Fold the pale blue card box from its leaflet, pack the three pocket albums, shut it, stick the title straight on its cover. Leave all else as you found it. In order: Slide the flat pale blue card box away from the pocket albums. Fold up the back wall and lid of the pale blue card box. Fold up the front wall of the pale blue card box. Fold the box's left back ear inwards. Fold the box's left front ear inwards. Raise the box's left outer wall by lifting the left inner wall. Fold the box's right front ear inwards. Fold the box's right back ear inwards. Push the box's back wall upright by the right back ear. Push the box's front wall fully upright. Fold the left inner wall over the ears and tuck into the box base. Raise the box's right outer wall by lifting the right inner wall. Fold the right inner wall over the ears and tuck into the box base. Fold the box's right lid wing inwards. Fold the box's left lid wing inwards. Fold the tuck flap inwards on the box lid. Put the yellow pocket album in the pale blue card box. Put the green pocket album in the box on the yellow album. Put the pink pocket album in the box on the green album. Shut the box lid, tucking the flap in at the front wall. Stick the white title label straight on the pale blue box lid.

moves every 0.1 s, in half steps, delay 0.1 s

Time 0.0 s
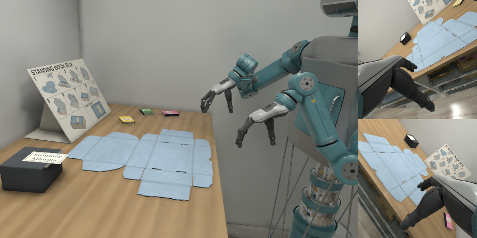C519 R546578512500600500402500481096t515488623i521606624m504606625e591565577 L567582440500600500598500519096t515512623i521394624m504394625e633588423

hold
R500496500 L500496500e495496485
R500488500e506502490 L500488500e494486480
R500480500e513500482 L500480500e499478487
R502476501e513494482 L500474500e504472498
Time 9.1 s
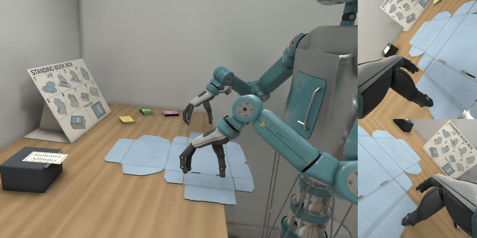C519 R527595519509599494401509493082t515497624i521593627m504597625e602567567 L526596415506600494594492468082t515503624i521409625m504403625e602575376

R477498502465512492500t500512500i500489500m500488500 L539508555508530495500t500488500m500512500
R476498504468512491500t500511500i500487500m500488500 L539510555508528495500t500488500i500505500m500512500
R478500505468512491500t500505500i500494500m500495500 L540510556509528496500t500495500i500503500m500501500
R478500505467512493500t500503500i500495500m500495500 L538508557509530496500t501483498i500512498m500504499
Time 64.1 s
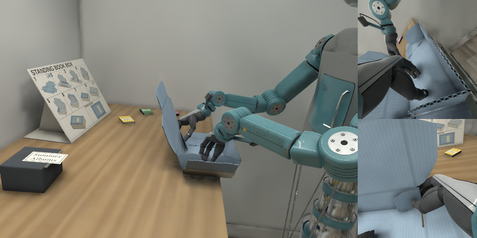C519 R512604489489568427410525537008t517540621i526562624m506564624e610571536 L532608451475597497519502402047t515484625i521422625m504423625e591558374

R500500533500500493500t499470501i496518500m498515500
R500500540498500492500t499486501i496507500m499506500
R502500546t500498501i497499501m499499501
R513490539493498507500t500505501i498496501
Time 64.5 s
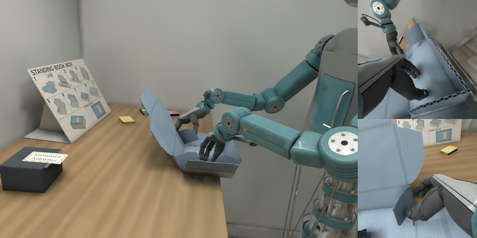C519 R513604496493568427412530536055t515511624i523581625m505581625e609570539 L532608451475597498519503402047t515485625i521422626m504423625e591558374

R524478529486496522500i499498500
R530470524481496530500t500502500m500499500
R529468521479496534500 Li502502499
R529470521479494534500
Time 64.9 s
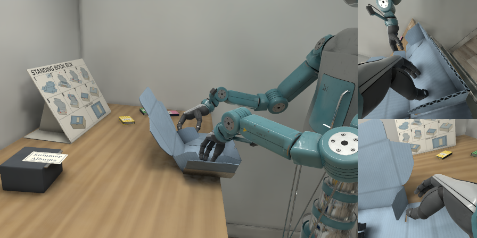C519 R518600503486560421408522532047t515516624i521578625m504578625e618572546 L532608451475597498519503402047t515485625i521422626m504423625e591558374

R528470520479494534500
R525468509476492530500 Lt502495499i501502500
R519468488472490525500
R504468455470488514500
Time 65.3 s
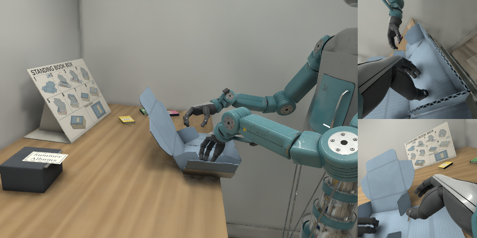C519 R524592506478542412403503526047t515516624i521578625m504578625e630575551 L532608451475597497519502402047t515484624i522422625m504423625e591558374

R491472428472486503500
R487474423475486498500 Lt502495500
R488482436479486496500
R493490462488492497500 Li500501501
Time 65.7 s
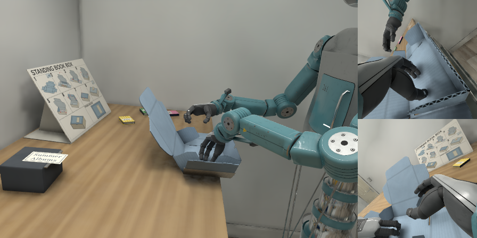C519 R524585493484523404401501517047t515516624i521578625m504578625e627577544 L532608451475597498519503402045t515482624i522423625m504423625e591558374

Lt502498501
R498502499 Lt502499501
Lt502500501
R496506500499500497500 Lt502501500i501499500
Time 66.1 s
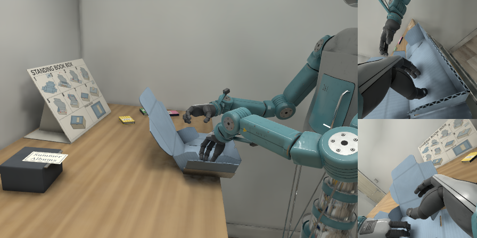C519 R523583488488517402401503513047t515516624i521578625m504578625e625577541 L532608452475597498519503402042t515480624i521424626m504423625e591558374

R492518497499496490500 Lt502502500
R490530496500494481500 Lt502503500
R494532498500494481500
R503526499500496486500 Lt502504501
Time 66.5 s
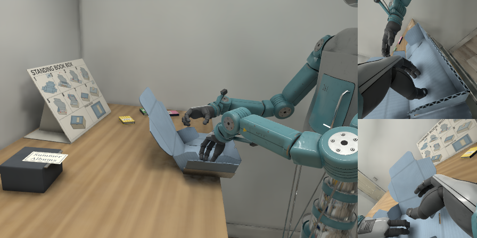C519 R523586488491518402401510511047t515516624i521578625m504578625e622576541 L532608452475597498519503402043t515481624i521423625m504423625e591558374

R513516499 Lt502504501i501498501
R520514498 Lt503505501
R524514499 Lt503506501
R523514501500500496500m498500500
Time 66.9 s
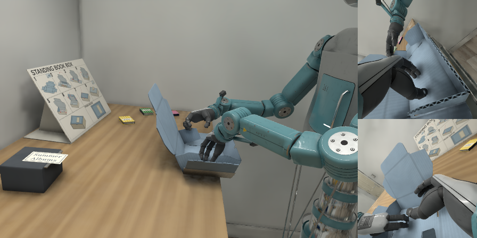C519 R525589487494518402402515509046t515516624i521578625m506578625e623576542 L532608452475597498519503402043t515481624i521424625m504423625e591558374

R522516499501500491500 Lt503507501i501497500
R521518501500500486500
R521518501501500484500m497502500 Lt503508501i501496500
R521520501500500486500m497504500 Lt503509501
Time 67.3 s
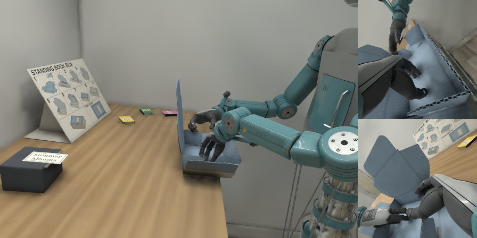C519 R530590487495518402402519509045t515516624i521578625m506575625e628577544 L532608452475597498519503402043t515481624i521424625m504423625e591558374

R512516500499500490500m497505501 Li501496501
Rm497506501 Lt503510501
Rm496504501 Lt503511501i501495501
Rm496504501
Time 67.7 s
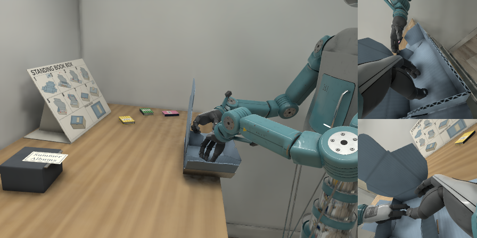C519 R533591487495518402403524509046t515516624i521578625m505577625e630577545 L532608452475597498519502402044t515482624i521424625m504423625e591558374

L503520492t503511501
Rm496504500 L502498494498496496500
Rm495504500 L504470498498494499500
L513440513500494507500t500501499i500501500
L526424526499494513500t499482498i499511499m500504500
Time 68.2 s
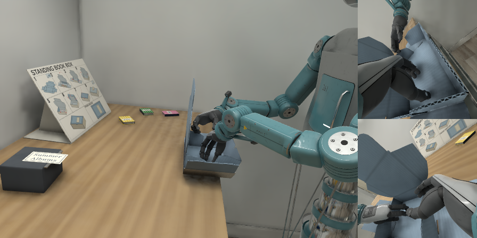C519 R532591487495518402403523509046t515516624i521578625m505576625e630577546 L533606451476597496521501402056t518492625i522419626m504423625e591557373

L543428537498496518500t498502499i499502499m500499500
Rm495505500 L555440544499498521500t498500500i500500499
Rm495506500 L567468547502498523500t499497500i500499500m500499500
L577490551506498525500t499496500i500499500m500499500
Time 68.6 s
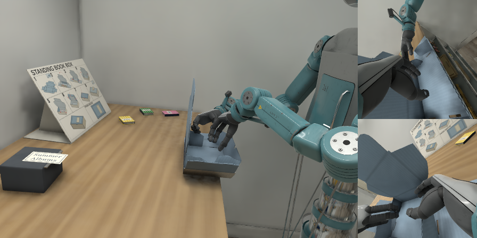C519 R532590487495518402403523509046t515516624i521578625m504576625e630577545 L541590458464593495524503403050t516488625i521424625m504423625e592557373

L581504551507500526500
Rm495506501 L581510551509500527500
L573520549507500526500
Rm496507501 L564528545508500521500
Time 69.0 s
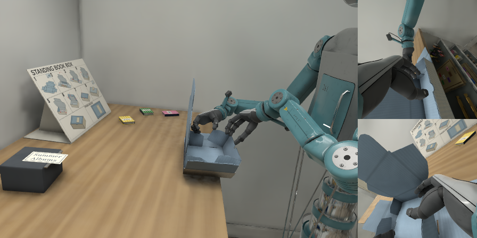C519 R533590487495518402403523509046t515516624i521578625m504577625e630577545 L558590468448585499523513404046t515484625i521423625m504422625e601567377

L538542533505500515500
L512554522
L489552514
L477540509
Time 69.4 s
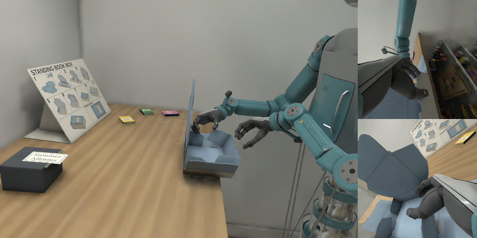C519 R533590487495518402403523509046t515516624i521578625m504578625e630577545 L567597476438579502521519404046t515484625i521423625m504422625e611575381

L471516505
R502520501 L470498502
R503524502501500503500 L471490501
R503528502500500514500 L473490502
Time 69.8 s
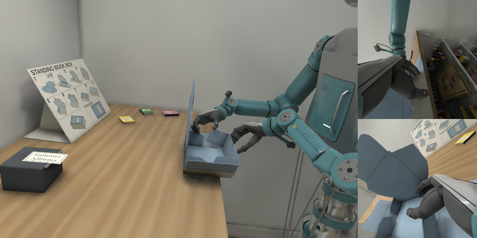C519 R533590487495518402403522509046t515516624i521578625m504577625e630577545 L561601477438579502521519404046t515484625i521423625m504422625e609574383

R503530502500500519500 L481494500
R503530502502500520500 Lm500500501
R503530502501500522500
R503530502501500522500
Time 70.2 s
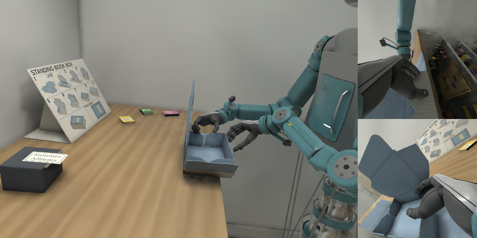C519 R533592487492518402401506509046t515516624i521578625m504577625e632579541 L559600477438579502521519404046t515484625i521423625m504422625e608574383

R502530504499500521500
R502528504500500519500 Lm499499500
R501526503
R501522503501502498500m496504500
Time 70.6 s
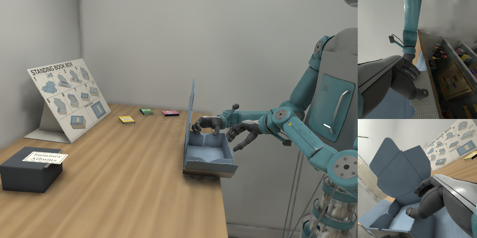C519 R534594487490516402401487508046t518517624i521578625m504579626e633581534 L558600477438579502521519404046t515484625i521423625m504422626e608574383

R500520504500502496500t494497500
Rt494496500m496503500
Rt493495500m496502500
Rt492495499
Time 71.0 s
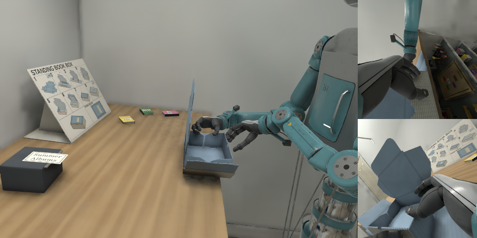C519 R534595487489516402401485509045t519518624i521578625m504579625e633581533 L558600477438579502521519404047t515484625i521423625m504422626e608574383

Rt491495499
R501522503t491495499m496502500 L509498494
Rt490494499 L529490476501498498500
Rt490494500 L537482457504494493500
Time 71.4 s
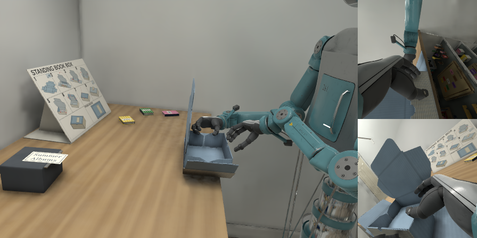C519 R534594487489516402401485509045t518518624i521578625m504578625e633581534 L560600476438579502521519404047t515484625i521423625m504422626e608574382

Rt490494500m497503501 L526478443508488484500e518492450
Rt489494500 L511476438513482475500e511486448
Rt489494499 L501476439515478472500e510486450
L498478440515478472500
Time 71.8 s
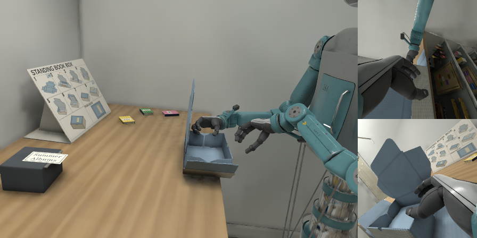C519 R534594487489516402401486509046t517516625i521578625m503578626e633581534 L566594462451587503536523410047t515484625i521423625m504422626e613572370

Rt489494499m498503500 L495480440515478472500
L494480442515478472500
Rt489494499 L494480442515480472500
Rm498503500 L493480439515480472500
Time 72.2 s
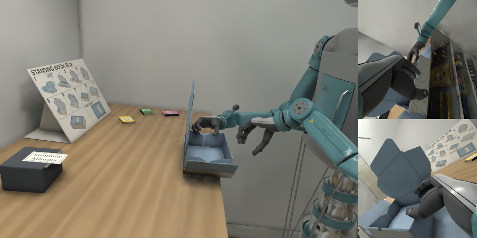C519 R534594487489516402401486509046t516516625i521578625m504577626e633581534 L566590450469595507554523419047t515484625i521423625m504422626e615568360

Rt488494498 L493480439515478472500
L495480440515478472500
L495480440515480472500
L493480439515480472500
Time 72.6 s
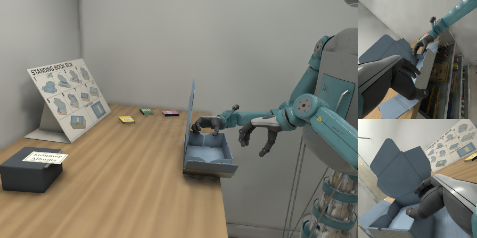C519 R533594487489516402401486509046t516517624i521578625m504577625e633581534 L566586439486598514569520430047t515484625i521423625m504422626e617563352

Rt487493499 L495482440515478472500
L494488435515476472500
L495496426516476475500
Rt487494498m498504500 L494508416516474482500
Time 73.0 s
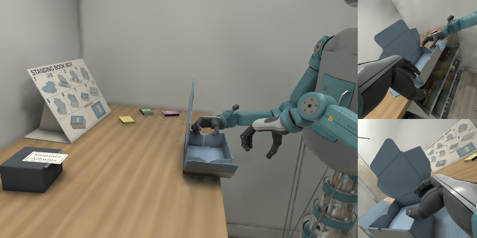C519 R533594487489516402401487509047t516516625i521578625m504577625e633581534 L566582425503597524582512444047t515484625i521423625m504422626e622553341

L494522409516472489500
L494528411514474492500
L493528425510480495500
L487528442508482498500
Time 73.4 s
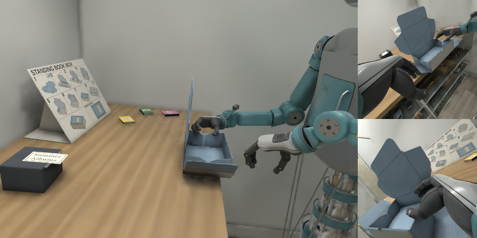C519 R533594487489516402401487509046t516516624i521578625m504578625e633581534 L565587405505593537593510464047t515484625i521423625m504422626e635534327

Rt487493498 L476532459507480504500
L465536466506478509500
L452542467508478510500
L439538473506480509500
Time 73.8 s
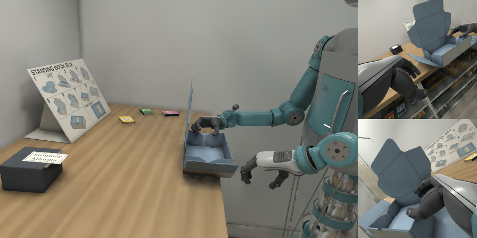C519 R533594487489516402401487509047t516516624i521578625m504578625e633581534 L559593398496591542596515477047t515484625i521423625m504422626e638534327

Rt486493499 L425526488503488507500
Rm498502500 L421514505501494503500
L426508520
L442504532
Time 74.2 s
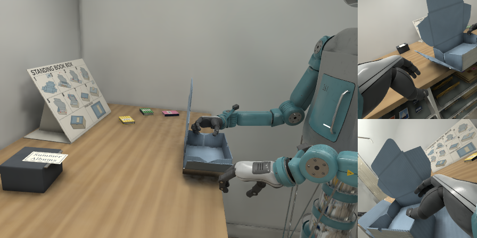C519 R533594487489516402401487509048t515515625i521578625m504578625e633581534 L544598397489589544597519485047t515484625i521423625m504422626e634545333

Rm498502501 L463502543
L482490543499502502500
Rt487495498 L493470538496506502500
L496458536492512505500
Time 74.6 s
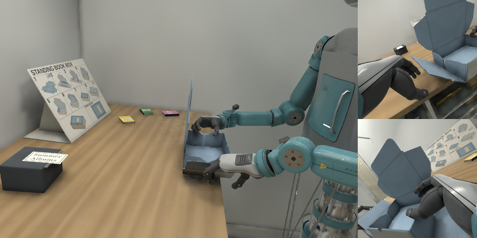C519 R533594487489516402401487509048t515515625i521578625m504578626e633581534 L538596405489590543597519484047t515484625i521423625m504422626e627554340

L498456541490516505500
Rt487495498 L498460548487522509500
Rt487495498 L497464553485528512500
L496470552482532514500
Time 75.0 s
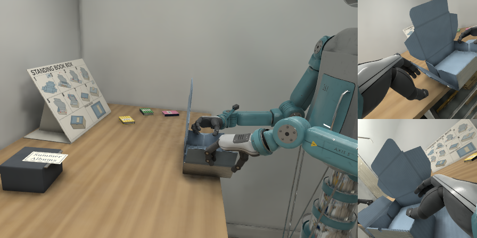C519 R533594487489516402401487509047t515516625i521578625m504578626e633581534 L538588414490592537592523469047t515484625i521423625m504422626e621553341

Rt487495498 L496476552482532514500
Rm498502500 L496482552482530514500
L496492552482530514500
L495498549482532517500
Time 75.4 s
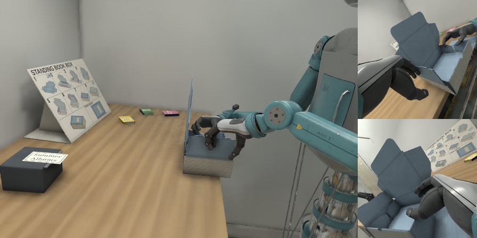C519 R533594487489516402401487509047t515516624i521578625m504578626e633581534 L537583424487595527580526446047t515484625i521423625m504422626e613553345

L495502546485532516500
L492508540489532517500i500499501
L488518535495532518500
L485526528502534520500i501497501
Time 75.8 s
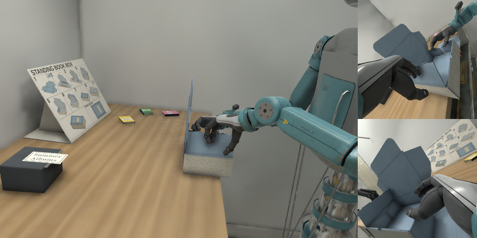C519 R533594487489516402401487509047t515516624i521578625m504578626e633581534 L536584433480596521561529426045t515484625i520425625m504422626e606553350

Rm498502499 L483530523503534521500
L482532517500534519500i501495500
L483534515494532520500i501495500
Rt486494498 L483534513489530521500i500495500
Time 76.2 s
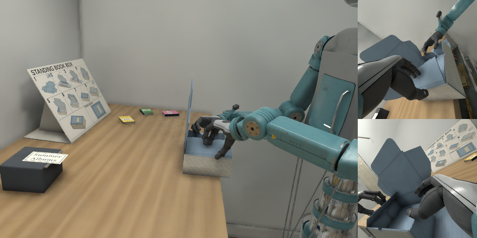C519 R533594487489516402401487509046t515516624i521578625m504577624e633581534 L533589437472592528536537414046t515484625i521423626m504422626e603553351

Rm498502501 L485534509484528521500
L486532508479526522500
L488534504473520523500i500499500
L490536501474514526500i500501500
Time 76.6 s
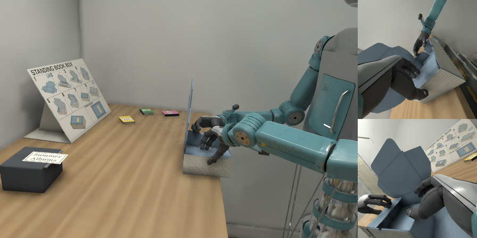C519 R533594487489516402401487509047t515516624i521578625m504577625e633581534 L530595439462589524513531406048t515484625i521419625m504422626e600553355

L490538496473510528500
L493536493475506529500i500503500
Rm499503501 L495532492478502531500
Rt486495499 L495524492484500525500i500504500
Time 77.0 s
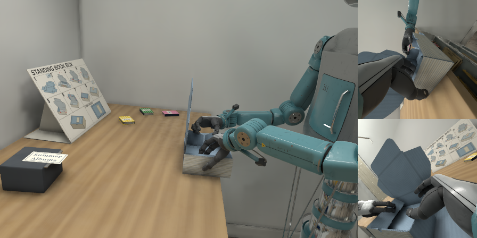C519 R533594487489516402401487509047t515516624i521578625m504578625e633581534 L528602438443581510501513401048t515484625i521420625m504422626e601555357

hold
Rm498502500
L496502500497500501500i501503500
Rt486496498m498501500 Li500504500
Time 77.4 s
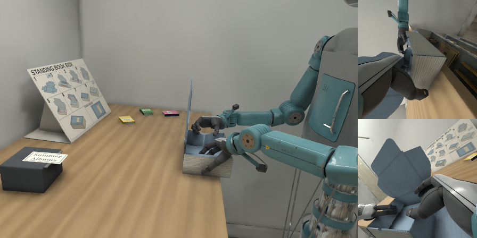C519 R533594487489516402401487509048t515515625i521578625m504578626e633581534 L528603437438578508500510401048t515484625i521421625m504422626e602556357

Li500504500
L496504500t500495500i499500500m501506500
L494508501
Rt486497497 L493510500497498501500i500499500m500506500
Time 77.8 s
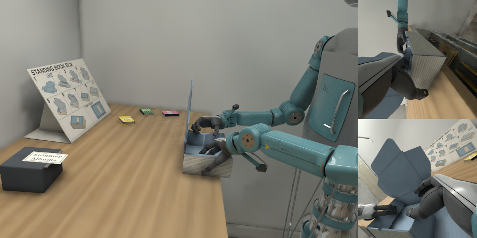C519 R533594487489516402401487509048t515515625i521578625m504578626e633581534 L527603437438578507500509400044t515482625i521421625m504424626e602556357

L493510500t500496500m500501500
L491510499t500496500
L490510501497500498500t500496500
L490510501t500496500
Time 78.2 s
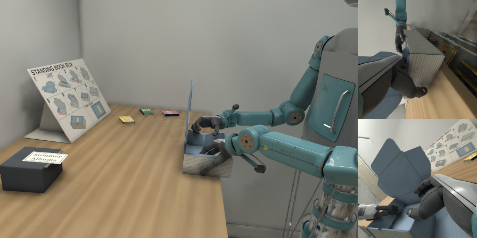C519 R533594487489516402401487509046t515517624i521578625m504578626e633581534 L526605437438578506501508400038t515477625i521421625m504426626e601557358

L492508502496498500500t500496500
Rm497501499 L493508500t500496500
Rt486495499 L493510500t500496500
Rm497501500 L493510500498500499500t500496500
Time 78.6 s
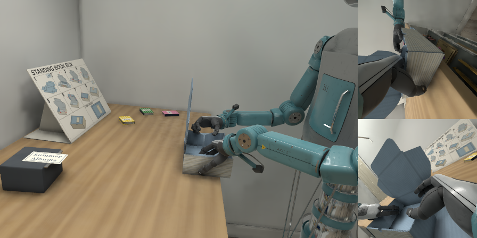C519 R533594487489516402401487509046t515517624i521578625m504577625e633581534 L525606437438578504501506400034t515473625i521421625m504426626e601557359

L492510502497500498500t500496500
L492508502t500495498i500505499m500503499
Rt486495498 Lt502480493i499515498m500509498
R502514501500500496500 L497504498t504467485i499524495m500513496
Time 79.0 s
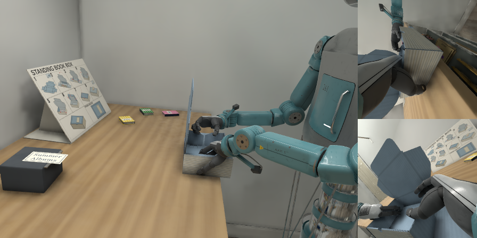C519 R533594487489516402401487509047t515516624i521578625m504577625e633581534 L525607437439579502502504400030t515470624i521423625m504426625e600557360

R500494500500500488500 L496502495t505464482i499523494m500513495
R499474502501498484500m499502500 L498500499t505467483i500517494m500512496
R498456503503498483500t494498499 L499498497t504475487i500512496m500510497
R498452503511492490500t506502501m501501500 L501500491t503481492i500509498m500508499
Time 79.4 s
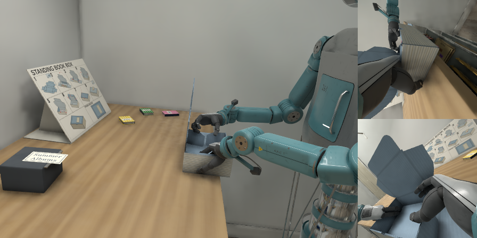C519 R533591488491519402400496508052t502511623i521578625m502578625e633580538 L524608436439579502502504400004t516456620i521438623m504436623e600557360

R503464502521486501500t511504502m502499500 Lt503482492i499508498
R507474504528482508500t512504501 Lt503479489i499511496m501510497
R508480505530480512500 Lt502482491i500509497m501509497
R510484504530478512500 Lt503478489i500511496m501510496
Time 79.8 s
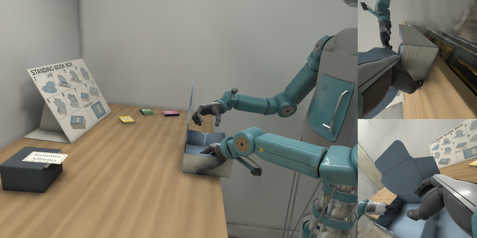C519 R534584489501535406400495497048t513515624i521578625m504578625e629576548 L524608435439579502502504400004t516456621i520438623m504436624e600557359

R509486501530478512500t501501500 Lt504475486i500514495m500511495
R506486502530480512500 Lt503481490i499509496m500509496
R507488500529480514500 Lt502483493i499509497m500510497
R506490499529480514500 Lt502479490i499512496m500512496
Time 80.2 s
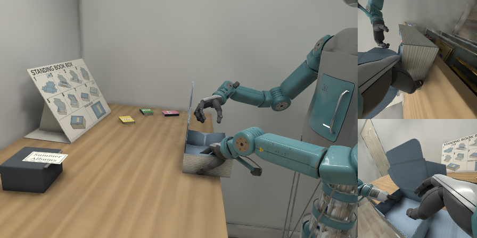C519 R537581489510555417403489480047t515516624i521578625m504578625e624571554 L524608435439579502502504400004t516456621i521438623m504436624e600557359

R505492496529480514500 Lt503475487i500514495m500513495
R504492493529480514500 Lt504471484i500516493m500514494
R504494493528480515500
R503496492528480515500 Li499517493m501514494
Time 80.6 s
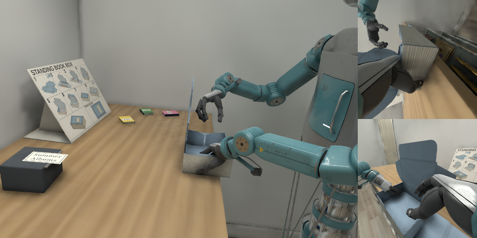C519 R538580489515573433408485463047t515516624i521578625m504578625e618566557 L524608435439579502502504400004t515456622i521438623m503437624e600557359

R504498490527480517500
R503500488527480517500
R501502487527480517500
R501504484527482517500
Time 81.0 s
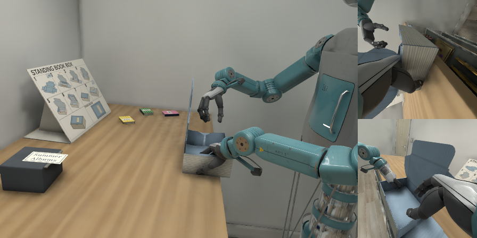C519 R538581488514587452417483447047t515516624i521578625m504578625e613563558 L524608435439579502502504400003t515456622i520438623m504437624e600557359

R499506483526482519500
R499508483528480520500
R499508483528480520500
R500508481526480519500
